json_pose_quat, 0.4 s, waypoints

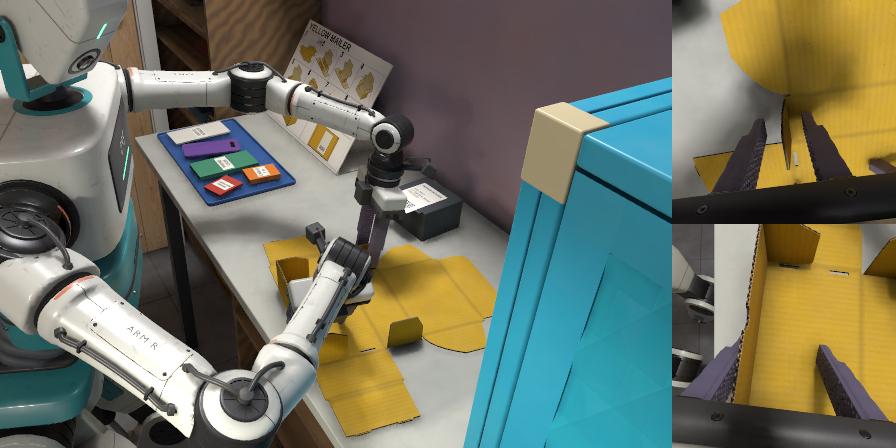R 426 -52 19, -7 50 -87, 99 11 -1, 80. L 553 96 42, -14 -2 -99, 15 -99 0, 43. Base. Camera 285 -853 780, 17 81 -56, 98 -19 2
{"right": {"position": [0.426, -0.052, 0.019], "rotation": [0.197, -0.644, -0.720, -0.168], "gripper": 0.080}, "left": {"position": [0.553, 0.096, 0.042], "rotation": [0.004, 0.995, 0.074, -0.070], "gripper": 0.043}, "base": [0.000, 0.000, 0.000]}

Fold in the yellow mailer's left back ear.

{"right": {"position": [0.425, -0.053, 0.011], "rotation": [0.204, -0.647, -0.718, -0.156]}, "left": {"position": [0.554, 0.096, 0.041], "gripper": 0.000}}
